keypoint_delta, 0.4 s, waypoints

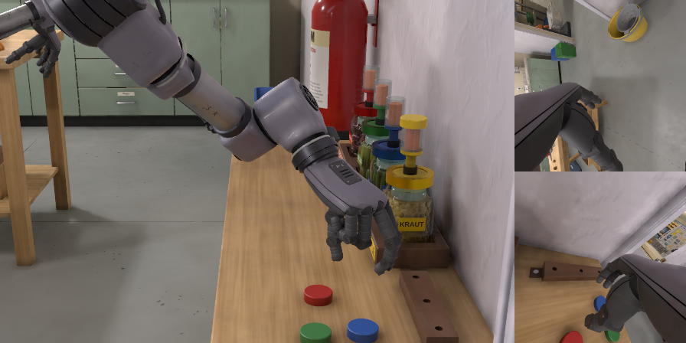R 139 427 882, 4 99 -11, 75 -10 -65, 58, tips 15 10 125, 24 83 125, 5 83 125, -11 40 66, -27 38 59. L -559 327 1740, -68 74 3, -45 -39 -80, 96, tips 15 12 123, 26 -105 124, 5 -106 125, -16 -106 122, -40 -102 103. Base. Camera 507, 0 33 95, 100 0 0

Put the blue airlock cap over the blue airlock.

R503542421487494529496509524t500500500i500499500m500499500r500500499l500500500 L500500500500500500500500500 B500500500
